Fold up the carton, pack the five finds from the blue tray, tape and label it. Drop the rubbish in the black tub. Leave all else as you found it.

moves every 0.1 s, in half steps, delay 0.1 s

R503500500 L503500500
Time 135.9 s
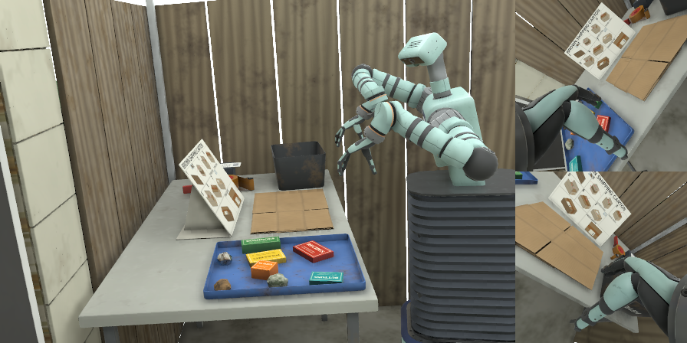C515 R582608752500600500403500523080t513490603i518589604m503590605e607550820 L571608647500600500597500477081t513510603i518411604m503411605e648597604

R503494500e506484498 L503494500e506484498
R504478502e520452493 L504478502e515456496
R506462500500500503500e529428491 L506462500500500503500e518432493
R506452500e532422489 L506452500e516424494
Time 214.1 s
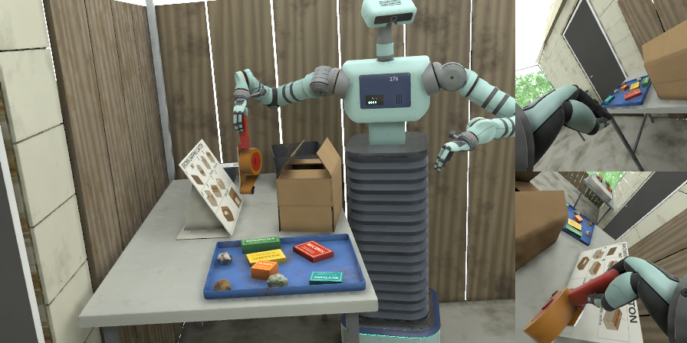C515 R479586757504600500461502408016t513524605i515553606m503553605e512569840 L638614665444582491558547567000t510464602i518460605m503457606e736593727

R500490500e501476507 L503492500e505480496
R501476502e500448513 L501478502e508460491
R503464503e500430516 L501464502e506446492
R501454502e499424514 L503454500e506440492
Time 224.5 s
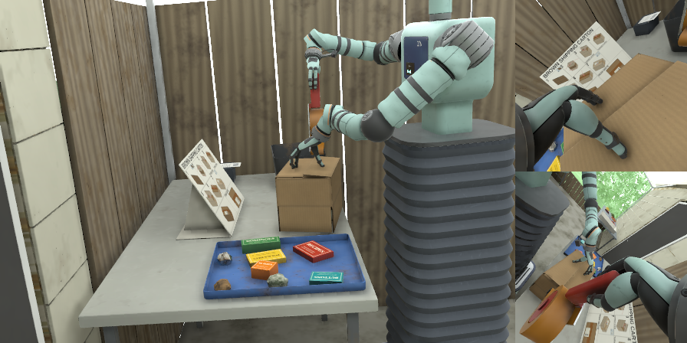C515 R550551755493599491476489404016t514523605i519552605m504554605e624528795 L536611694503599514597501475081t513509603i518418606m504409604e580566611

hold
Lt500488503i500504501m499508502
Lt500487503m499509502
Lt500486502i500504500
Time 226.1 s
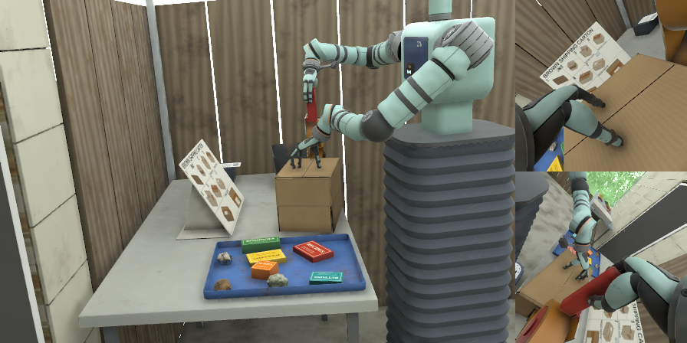C515 R544560732493599493463491408018t511521605i517550605m504553605e614531794 L536611694503599514597500475063t513496607i518429608m504412605e580566611

R496496493 Lt501479499i499507499m500512501
Rt510530490i501489496m500496499 Lt501479498i499506499m500511500
L497520497t502479496i500506498m500512500
Lt501483497i500502499m500510500
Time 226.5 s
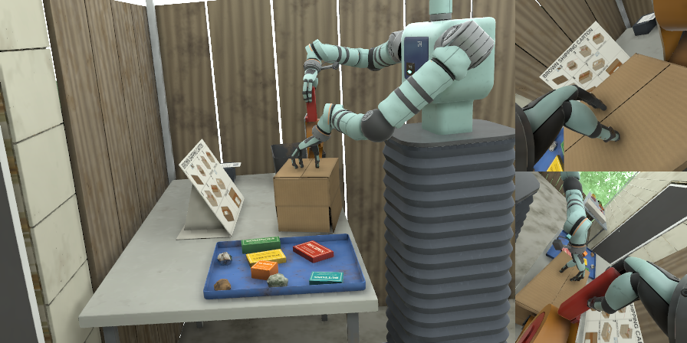C515 R544560731491599489460487410018t510519605i517549605m504552605e615533793 L537611694504599513597500475048t512488607i517437608m504419605e580566611

Lt501496499i500494500m499503501
Lt500506500i500489500m499499501
R498498494 Lt500514500i500486500m499497501
R498494494 Lt500515500i501489499m500495500
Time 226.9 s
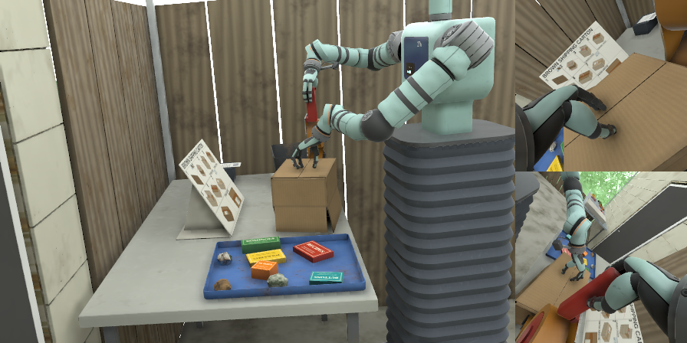C515 R544560731491599489460487409018t511519605i518549605m504552605e615533793 L537611694503599513597500475038t513480606i517434607m504425605e580566611

R498488494 Lt500516500i501492499m500493501
R498484494 Lt500514500i500495499m500492501
R498482494 Lt500512500i500496500
R495482491496500501500t509531489m500496497 Li500497500m500492501
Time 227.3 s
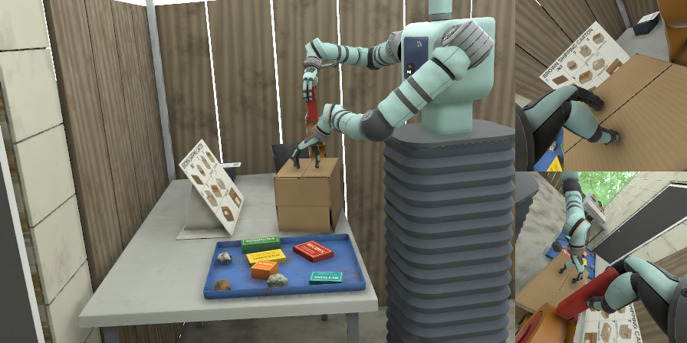C515 R544558731492599489460487410019t512519605i518549605m504552605e615531794 L536611694504599513597500475053t512490606i518422606m504427604e580566611

R495484491497498500500 Lt500510499i500498500
R502486509504492499500
R507484530512484498500
R510468544512484498500 Lt500508499i500499500m499491501
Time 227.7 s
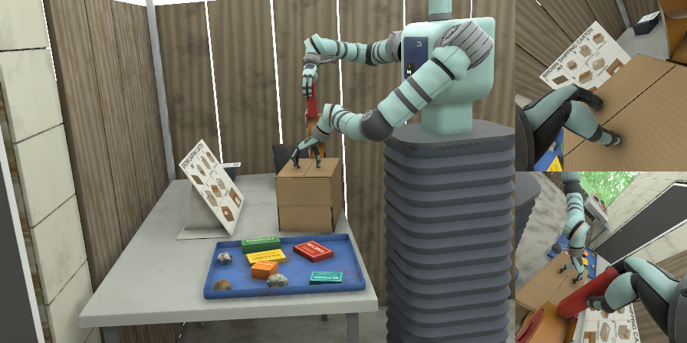C515 R544555731493599493462491408018t513520605i518550605m504553605e614527794 L536611694504599513597500475059t513494606i518419606m504427604e580566611

R509456539512488498500i498485494
R500466500516494494500
R488480458522498492500t500526489i499483493e453418490
R482488442526500494500e432438481 Lt500508499
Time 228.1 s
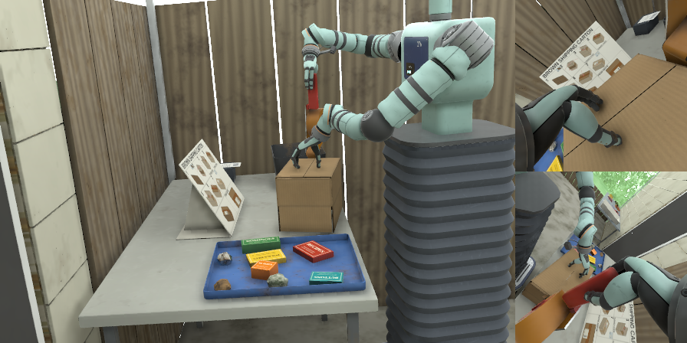C515 R546548738495600503470502405015t520524605i516553606m504551604e613518794 L536611694503599513597500475060t513495606i518418606m504427604e580566611

R484490440526500494500t497525490m500497499e418488477
R484488440526500494500
R486490452520500496500
R492494475510500499500t497526489
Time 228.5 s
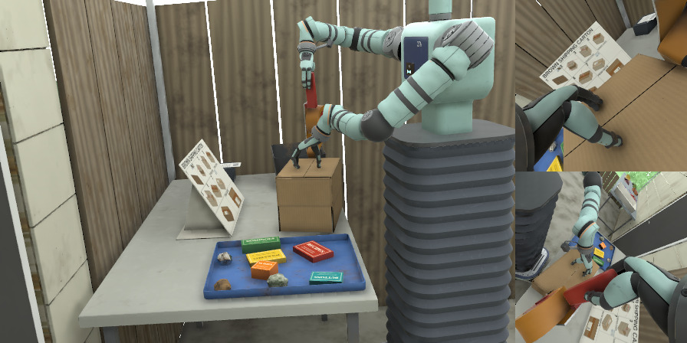C515 R542546726501597523471522407015t519524605i517552605m504551604e595512789 L536611694503599514597500475061t513496606i518418606m504427604e580566611

hold
R502498499t496526489
hold
R500506487503488495500
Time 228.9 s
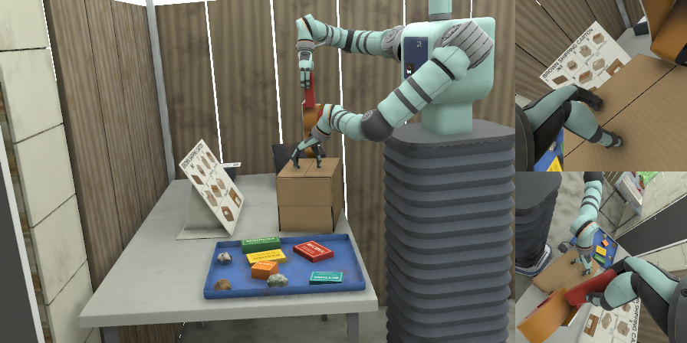C515 R542545723501596526471526408016t516524605i517552605m504552604e590513787 L536611694503599513597500475062t513497606i518418606m504427604e580566611

R499518464508470488500 L502518496
R498520457507468489500
R496516467499482496500
R495512475493496501500 L502510496
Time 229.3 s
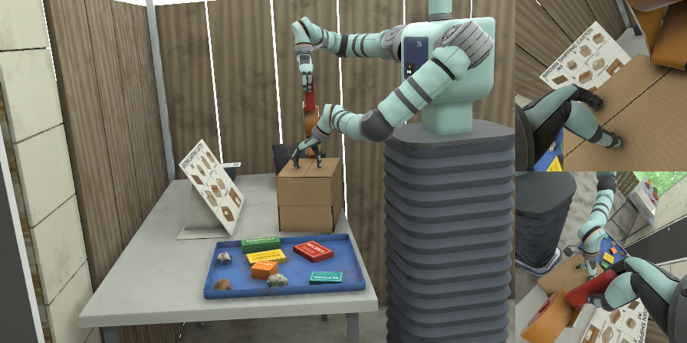C515 R542548717502595530488530405016t514524605i518552605m504553604e582518783 L536611694504599514597500475062t513497606i518418606m504427604e580566611

R495510475491500502500 L505498496
R496508477494500502500 L529486491502504506500e504506476
L570476481505510519500t500502499i500499499m499496500e520526449
L601490468507512528500m500499500e540544433
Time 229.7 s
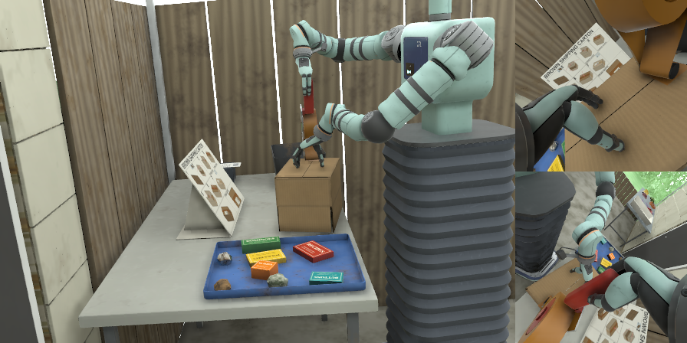C515 R540550712501597524490524403016t512524604i518552605m504554605e579521781 L539610693501599514597502474072t513502605i518418606m503419605e580567608

L613522457509512529500t500501500e553550427
L593540464508510522500e548538442
Rt503525490i499484494m500493498 L548542483e527518473
R498504494 L515532496501502502500
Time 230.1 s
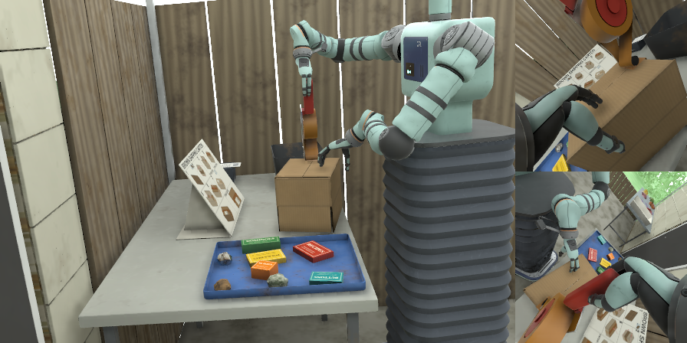C515 R540550711500597524490524403016t512524604i518552605m504554605e579521781 L560612686483596521591523467074t512504605i518418605m503418605e590577594

R492504478
R488504463
R486502452 L498514501m501507503
R485500442 Li500501501m501508503
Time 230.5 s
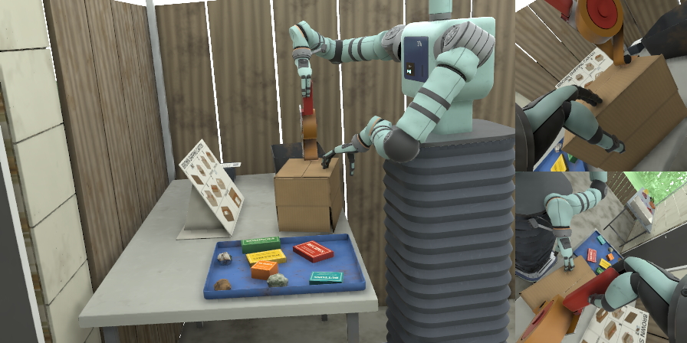C515 R539551707500597524490524404017t512524604i517553606m504554605e575522778 L561615685480596522590526467077t513504605i518417605m503412603e591577593

R484502438 Lm501509503
R484502435 Lm501511503
R483502433e455516444 Lm501512503
R482502432 Lm501513503
